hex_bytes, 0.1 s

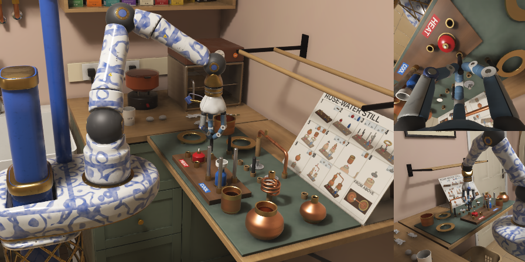R 68 587 1384, 1 100 3, 80 -2 60, 6, tips 0 -9 146, 12 7 146, -9 5 146. Base. Camera 708, 1 38 92, 100 -3 0

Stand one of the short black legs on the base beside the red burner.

8017FF81D800800800FFF800800800800800800800800800800800800
